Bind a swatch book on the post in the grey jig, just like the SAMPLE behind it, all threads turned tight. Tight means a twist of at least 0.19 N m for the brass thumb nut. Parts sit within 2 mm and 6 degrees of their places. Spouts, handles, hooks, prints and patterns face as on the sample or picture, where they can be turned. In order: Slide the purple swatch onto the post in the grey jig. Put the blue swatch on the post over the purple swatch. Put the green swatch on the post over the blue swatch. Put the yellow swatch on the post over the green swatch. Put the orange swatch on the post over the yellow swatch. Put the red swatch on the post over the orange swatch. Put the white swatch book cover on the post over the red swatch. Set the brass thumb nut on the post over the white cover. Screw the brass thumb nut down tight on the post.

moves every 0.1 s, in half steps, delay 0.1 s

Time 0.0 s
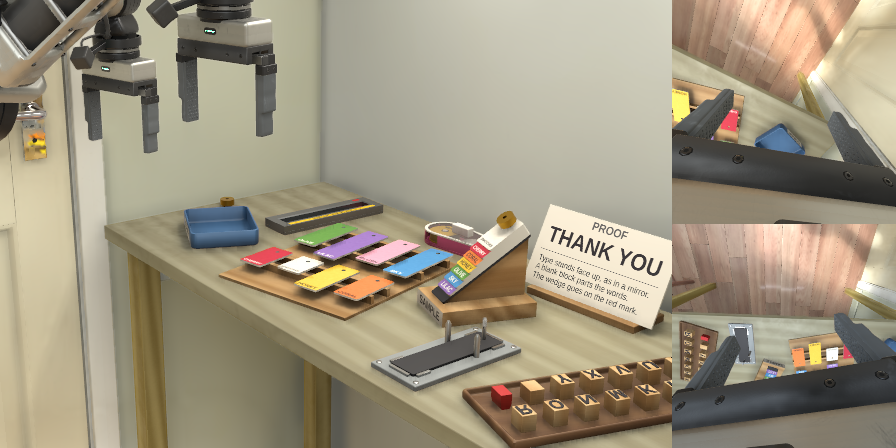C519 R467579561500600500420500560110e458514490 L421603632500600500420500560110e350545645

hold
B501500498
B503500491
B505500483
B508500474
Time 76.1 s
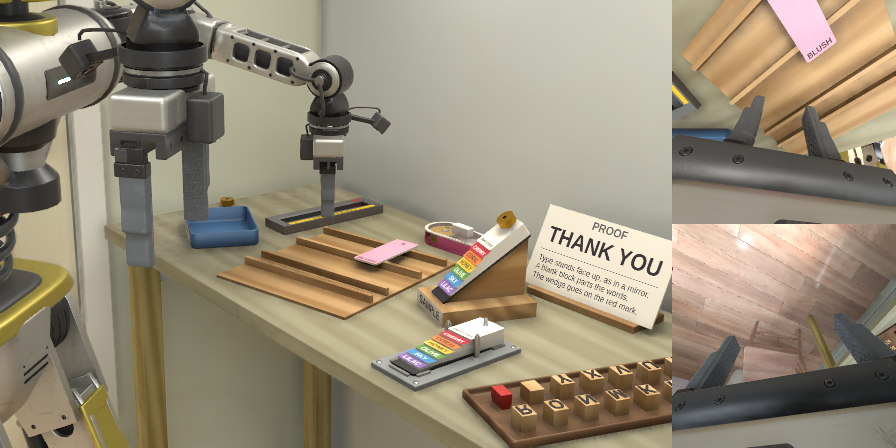C519 R466579458500600500523500597110e397514438 L497636656500600500500500400045e431564678

L443506591500520500500
L443506591500520500500
L443506591500522500497e442508492
L445508591502522500500
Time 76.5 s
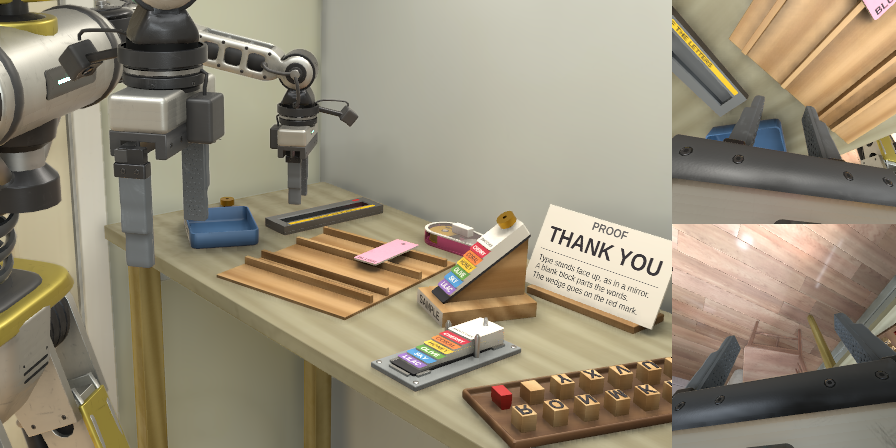C519 R466579458500600500523500597110e397514438 L484637676500600499484499401045e414566678

L445510589502522500500
L443510589500522500500
L443510591500520500497e475504493
L445512591500520500496e482510494
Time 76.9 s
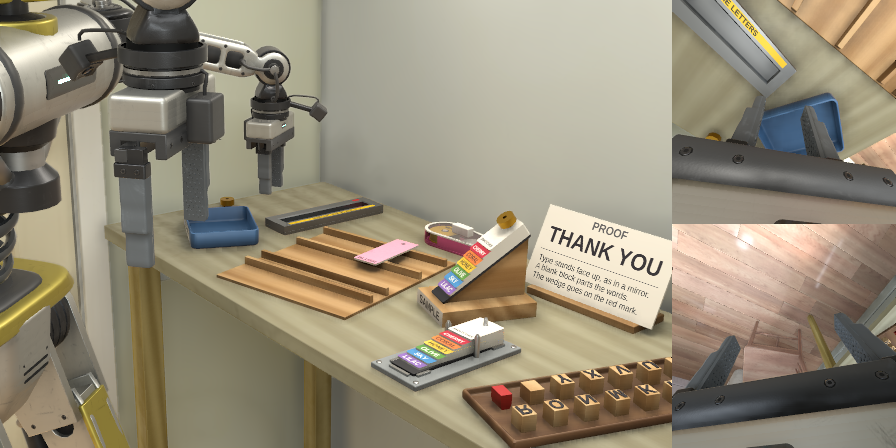C519 R466579458500600500523500597110e397514438 L470639698500600499466499406039e405566676

L443512589502522500500e490506497
L443514589502522500500e500506500
L443516589500522500500e510514501
L445516589500522500500
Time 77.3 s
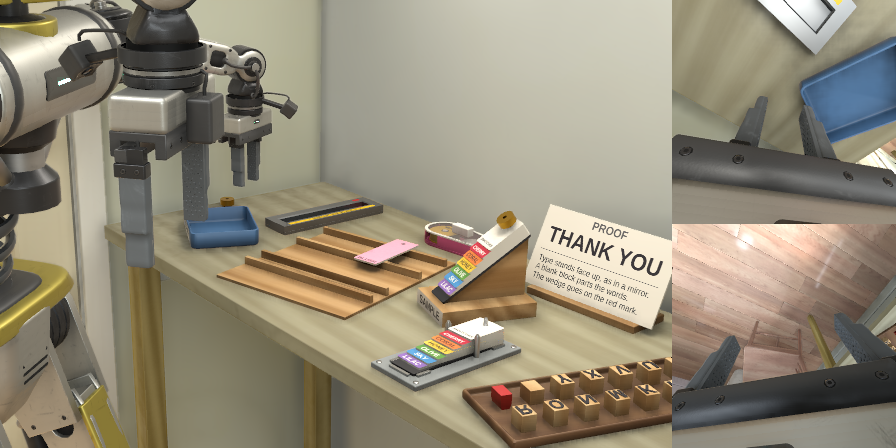C519 R466579458500600500523500597110e397515438 L459642716500600500454500411038e403568675

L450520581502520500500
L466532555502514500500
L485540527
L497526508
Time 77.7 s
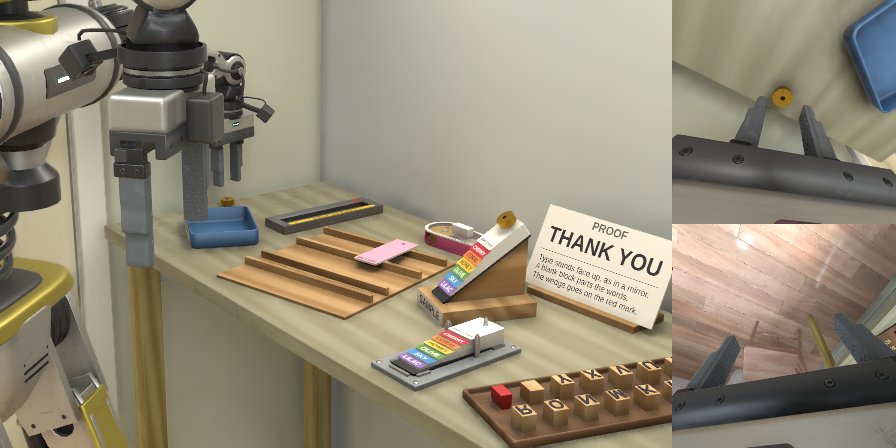C519 R466579458500600500523500597110e397514438 L448648733500600499442499419038e409571676

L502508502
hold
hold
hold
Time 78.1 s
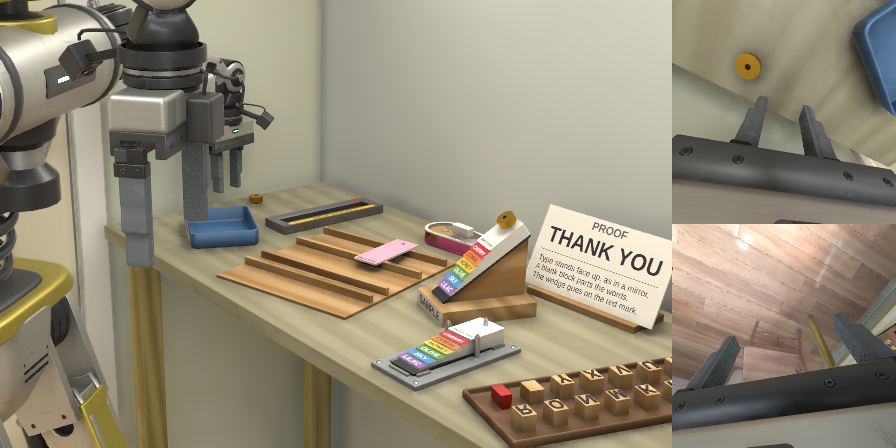C519 R466579458500600500523500597110e397514438 L448650733500600500442500419038e411573676

hold
L512494503
L525490509
L547494517
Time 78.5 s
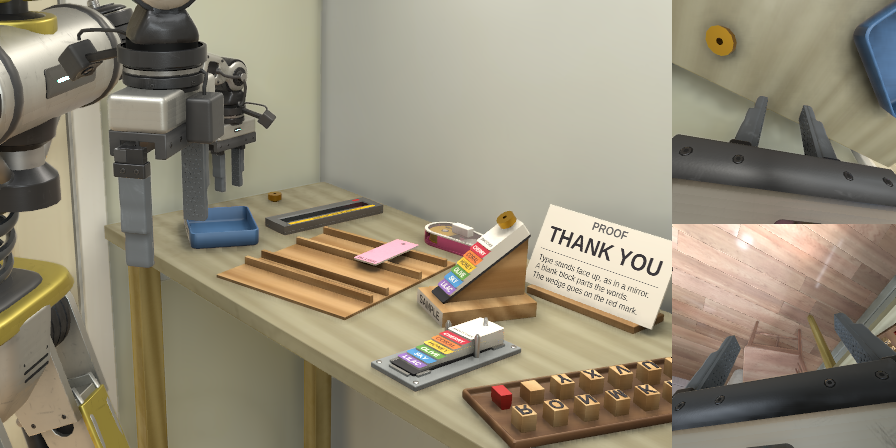C519 R465579458500600500523500597110e397514438 L450649734500600500442500419038e411573676

L560500522
L550504519e576516500
L531506513e553524495
L517508508e537522494
